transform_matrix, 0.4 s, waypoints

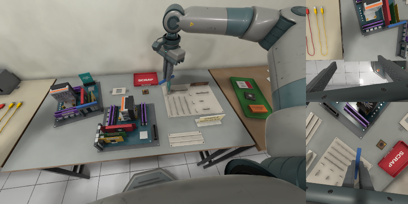R 571 -179 172, 0 -1 -100, 91 42 0, 11. L 426 492 306, 0 0 -100, 3 -100 0, 128. Base. Head -12 52. Camera 128 -14 564, 60 -12 -79, -20 -98 0
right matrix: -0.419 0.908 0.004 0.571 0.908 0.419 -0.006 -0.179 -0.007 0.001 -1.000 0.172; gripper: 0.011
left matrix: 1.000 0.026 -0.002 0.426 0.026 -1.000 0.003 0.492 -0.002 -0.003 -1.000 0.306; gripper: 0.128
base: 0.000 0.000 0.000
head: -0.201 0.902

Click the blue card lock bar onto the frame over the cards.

right matrix: -0.740 0.672 -0.001 0.490 0.672 0.740 0.002 -0.027 0.002 0.001 -1.000 0.171; gripper: 0.000
left matrix: 1.000 0.026 -0.001 0.426 0.026 -1.000 0.001 0.492 -0.001 -0.002 -1.000 0.306
